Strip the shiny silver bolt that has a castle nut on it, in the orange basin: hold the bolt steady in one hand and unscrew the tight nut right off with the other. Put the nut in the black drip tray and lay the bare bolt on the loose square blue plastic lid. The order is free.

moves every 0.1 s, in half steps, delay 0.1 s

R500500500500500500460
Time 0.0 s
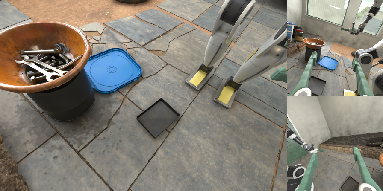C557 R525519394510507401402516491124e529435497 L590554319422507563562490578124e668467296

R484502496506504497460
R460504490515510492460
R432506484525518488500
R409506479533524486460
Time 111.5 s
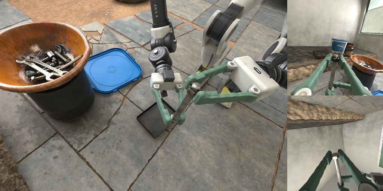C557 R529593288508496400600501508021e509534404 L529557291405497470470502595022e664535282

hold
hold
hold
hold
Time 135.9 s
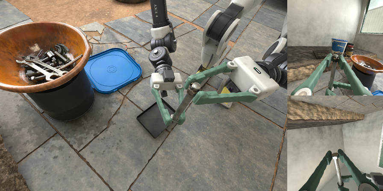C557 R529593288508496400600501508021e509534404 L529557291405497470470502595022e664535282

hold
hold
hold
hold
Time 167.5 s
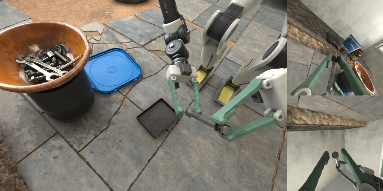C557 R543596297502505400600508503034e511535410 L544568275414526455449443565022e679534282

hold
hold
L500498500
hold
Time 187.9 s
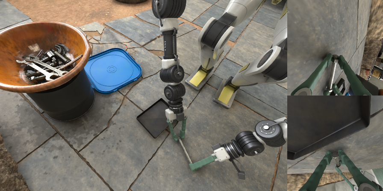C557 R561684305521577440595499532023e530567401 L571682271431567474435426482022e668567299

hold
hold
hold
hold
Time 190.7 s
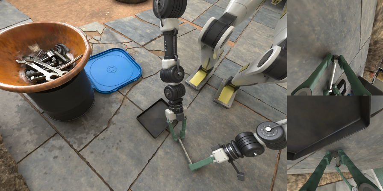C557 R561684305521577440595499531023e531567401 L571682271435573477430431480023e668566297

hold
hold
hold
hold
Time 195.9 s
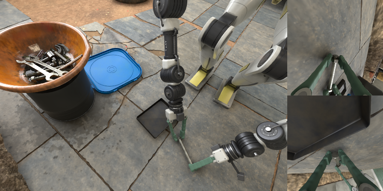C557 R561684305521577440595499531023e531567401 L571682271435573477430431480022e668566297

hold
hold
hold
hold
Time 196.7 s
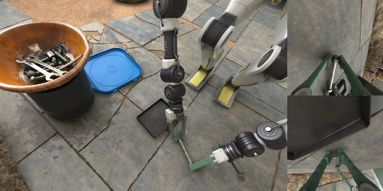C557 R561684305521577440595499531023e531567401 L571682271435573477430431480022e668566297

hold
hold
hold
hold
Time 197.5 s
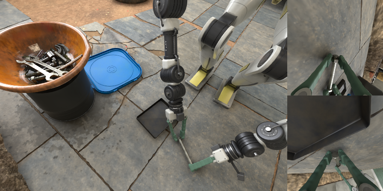C557 R561684305521577440595499532023e531567401 L571682271435573477430431480022e668566297

hold
hold
hold
hold
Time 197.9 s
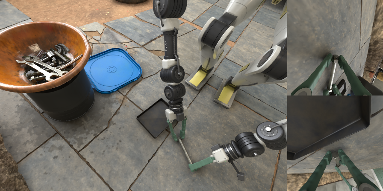C557 R561684305521577440595499532023e531567401 L571682271435573477430431480022e668566297

hold
hold
hold
hold
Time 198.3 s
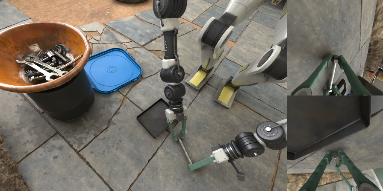C557 R561684305521577440595499532023e531567401 L571682271435573477430431480022e668566297

hold
hold
hold
hold
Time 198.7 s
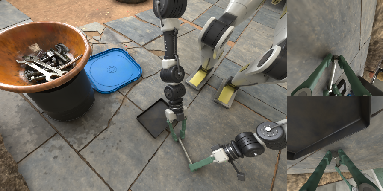C557 R561684305521577440595499532023e531567401 L571682271435573477430431480022e668566297

hold
hold
hold
hold
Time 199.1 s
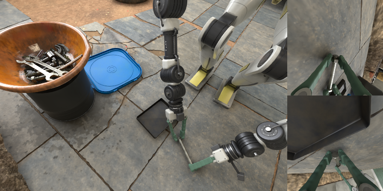C557 R561684305521577440595499532023e531567401 L571682271435573477430431480022e668566297

hold
hold
hold
L525542509501502489500
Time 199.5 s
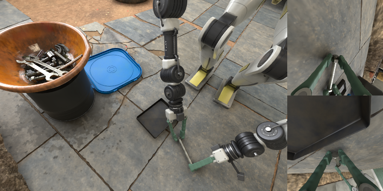C557 R561684305521577440595499532023e531567401 L571682271435573477430431480022e668566297

L528544511502502488500
L533548511503502486500
L538552514504502484500
L543554514505502482500
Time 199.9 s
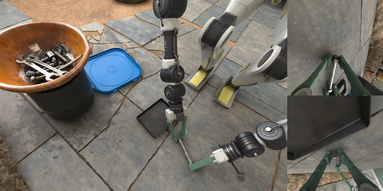C557 R561684305521577440595499531023e531567401 L571682271435573477430432480022e668566296

L546558516506502480500
hold
hold
hold
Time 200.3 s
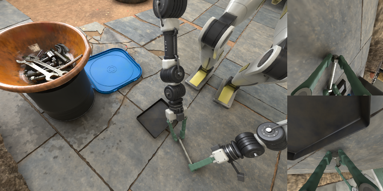C557 R561684305521577440595499531023e531567400 L571682271436574478429432479022e668566296

L548558517503502481500
hold
hold
hold
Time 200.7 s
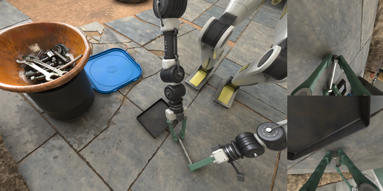C557 R561684305521577440595499531023e531567400 L571682271436574478429432479022e668566296

hold
hold
hold
hold
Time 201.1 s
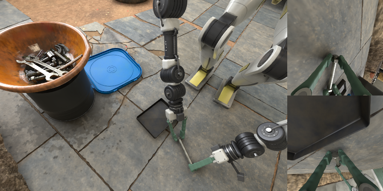C557 R561684305521577440595499531023e531567400 L571682271436574478429432479022e668566296

hold
hold
hold
hold
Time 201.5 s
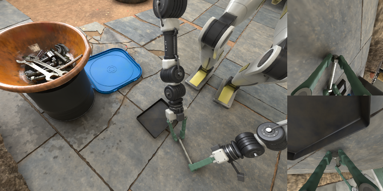C557 R561684305521577440595499531023e531567400 L571682271436574478429432479022e668566296

hold
hold
hold
hold
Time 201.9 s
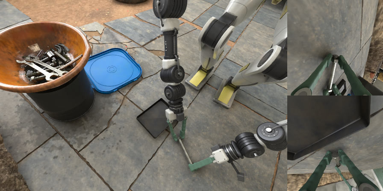C557 R561684305521577440595499531023e531567400 L571682271436574478429432479022e668566296

hold
hold
hold
hold
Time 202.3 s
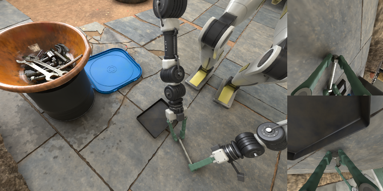C557 R561684305521577440595499531023e531567400 L571682271436574478429432479022e668566296

hold
hold
hold
hold
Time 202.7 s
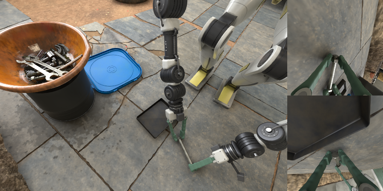C557 R561684305521577440595499531023e531567400 L571682271436574478429432479022e668566296

hold
hold
hold
hold
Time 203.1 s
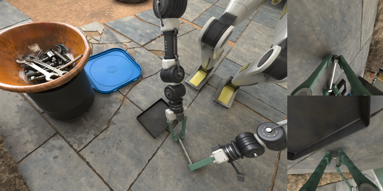C557 R561684305521577440595499531023e531567400 L571682271436574478429432479022e668566296

hold
hold
hold
hold
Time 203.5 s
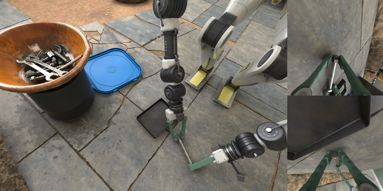C557 R561684305521577440595499531023e531567400 L571682271436574478429432479022e668566296

hold
hold
hold
hold
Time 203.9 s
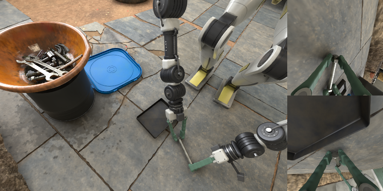C557 R561684305521577440595499531023e531567400 L571682271436574478429432479022e668566296

hold
hold
hold
hold
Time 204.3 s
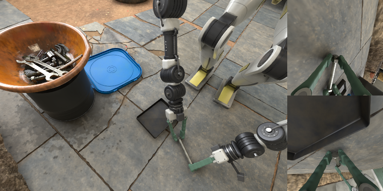C557 R561684305521577440595499531023e531567400 L571682271436574478429432479022e668566296

L546558516506502476500
L546560516506502472500
L546560516508502468500
L546560516508502468500
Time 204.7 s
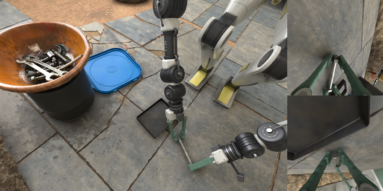C557 R561684305521578440595499531024e531567400 L571683271439576479427435478022e668566295

L546560516506502472500
hold
hold
hold
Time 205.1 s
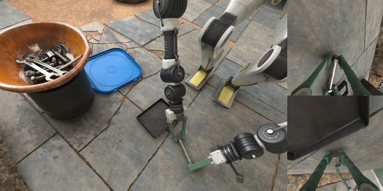C557 R561684305521578440595499531024e531567400 L571683271443580481424440477022e667566294

hold
hold
hold
hold
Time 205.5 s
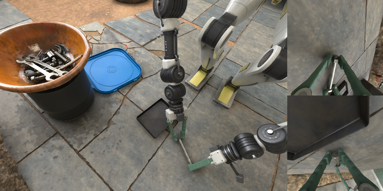C557 R561684305521578440595499531024e531567400 L571683271443580481424440477022e667566294

hold
hold
hold
hold
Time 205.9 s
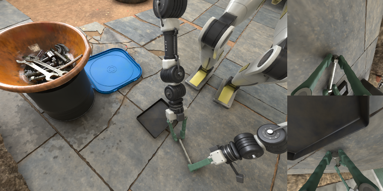C557 R561684305521578440595499531024e531567400 L571683271443580481424440477022e667566294

hold
hold
hold
hold
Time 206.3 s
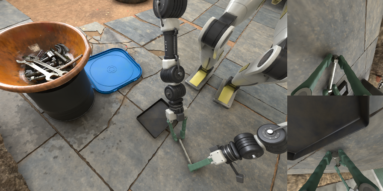C557 R561684305521577440595499531024e531567400 L571683271443580481424440477022e667566294

hold
hold
hold
hold
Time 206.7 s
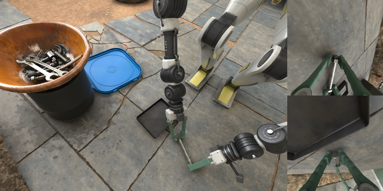C557 R561684305521577440595499531024e531567400 L571683271443580481424440477022e667566294

hold
hold
hold
hold
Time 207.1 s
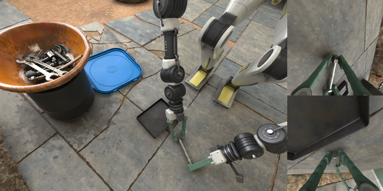C557 R561684305521577440595499531024e531567400 L571683271443580481424440477022e667566294

hold
hold
hold
hold
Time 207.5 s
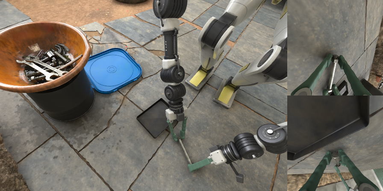C557 R561684305521577440595499531024e531567400 L571683271443580481423440477022e667566294

hold
hold
hold
hold
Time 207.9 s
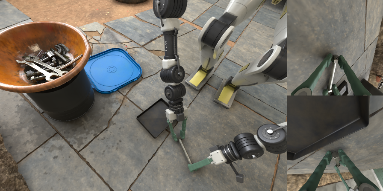C557 R561684305521577440595499531024e531567400 L571683271443580481423440477022e667566294

hold
hold
hold
hold
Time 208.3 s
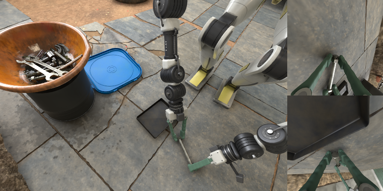C557 R561684305521577440595499531024e531567400 L571683271443580481423440477022e667566294

hold
hold
hold
hold
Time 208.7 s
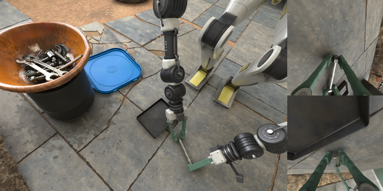C557 R561684305521577440595499531024e531567400 L571683271443580481423440477022e667566294

hold
hold
hold
R499536502499496506500 L546558516504502480500
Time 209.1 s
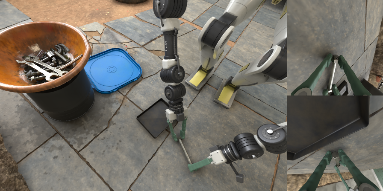C557 R561684305521577440595499531024e531567400 L571683271443580481423440477022e667566294

R501536503498496508500 L546558516505502478500
R501536503499496511500 L546558516506502476500
R501536503499496511500
hold
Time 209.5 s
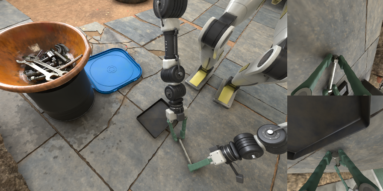C557 R561684305520577440595500532025e531567401 L571683270445581481422442477022e667566293

L546558516504502480500
hold
hold
hold
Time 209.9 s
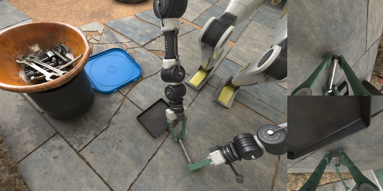C557 R561684305520577440595501532025e531567401 L571683270445582482422442477022e667566293

hold
hold
hold
hold
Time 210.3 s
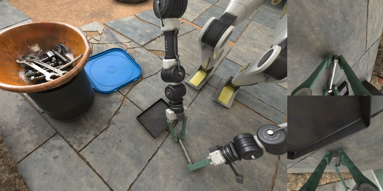C557 R561684305520577440595501532025e531567401 L571683270446582482422443477022e667566293

hold
hold
hold
hold
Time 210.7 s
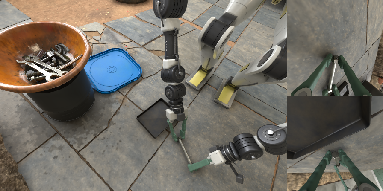C557 R561684305520577439595501532025e531567401 L571683270446582482422443477022e667566293

hold
R501536503500498509500
hold
hold
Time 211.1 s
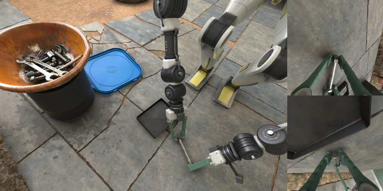C557 R561684305520577439595501532025e531567401 L571683270446582482422443477022e667566293

hold
hold
hold
hold
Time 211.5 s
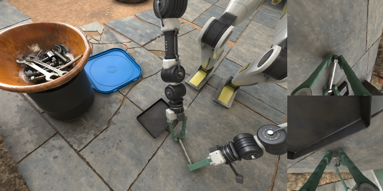C557 R561684305520577439595501532025e531567401 L571683270446582482422443477022e667566293

hold
hold
hold
hold
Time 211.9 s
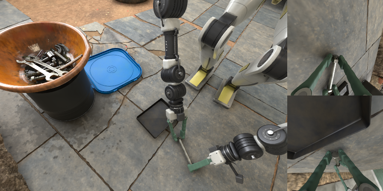C557 R561684305520577439595501532025e531567401 L571683270446582482422443477022e667566293

hold
hold
hold
hold
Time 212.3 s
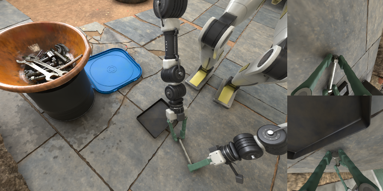C557 R561684305520577439595501532025e531567401 L571683270446582482421443477022e667566293

hold
hold
hold
hold
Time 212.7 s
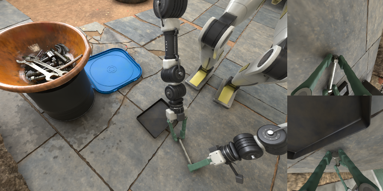C557 R561684305520577439595501532025e531567401 L571683270446582482421443477022e667566293

hold
hold
hold
hold
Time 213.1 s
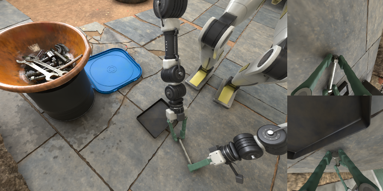C557 R561684305520577439595501532025e531567401 L571683270446582482421443477022e667566293

hold
hold
hold
hold
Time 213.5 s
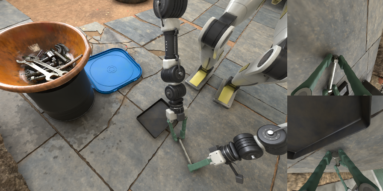C557 R561684305520577439595501532025e531567401 L571683270446582482421443477022e667566293

hold
hold
hold
L548560517504502475500
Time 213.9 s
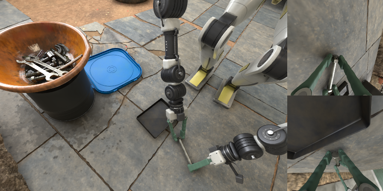C557 R561684305520577439595501532025e531567401 L571683270446582482421443477022e667566293

L550560518507502470500
L551562519508502468500
R501538503 L553562519508502468500
hold
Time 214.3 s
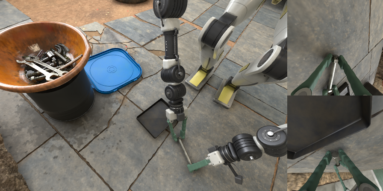C557 R561684305520577440595501532026e531567401 L571683270452586484418449475022e664565291

hold
hold
hold
hold
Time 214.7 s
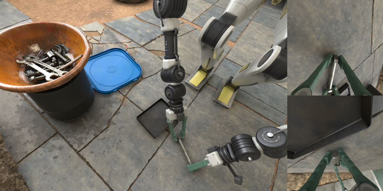C557 R561684305520577440595501533026e531567401 L571683270454588485416452474022e664565291

hold
hold
hold
hold
